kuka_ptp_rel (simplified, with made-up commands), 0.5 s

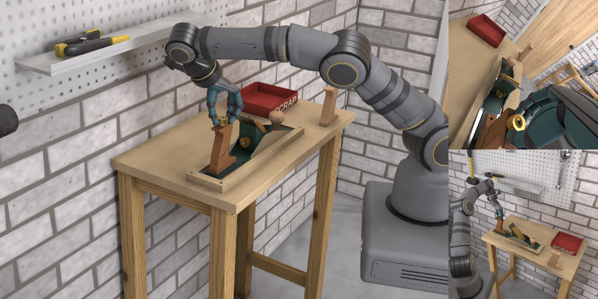R joints -23 44 -33 57 -7 108 127, 502 -33 142, 0 0 -100, -70 -72 0, 22, tips 13 22 104, 20 57 105, 5 56 105. Torso joints 442. Base. Camera 247 1173 669, 18 -88 -44, -98 -22 3

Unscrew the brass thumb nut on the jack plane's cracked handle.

PTP_REL {A1 -6.77, A2 -10.66, A3 1.11, A4 16.40, A5 -10.55, A6 -16.13, A7 -13.80}
GRIP(3.7)
SET_thumb({thumb_x 1.0, thumb_y 9.5, thumb_z -3.3})
SET_index({index_x -1.5, index_y -2.3, index_z -1.3})
SET_middle({middle_x 0.0, middle_y -3.2, middle_z -2.0})
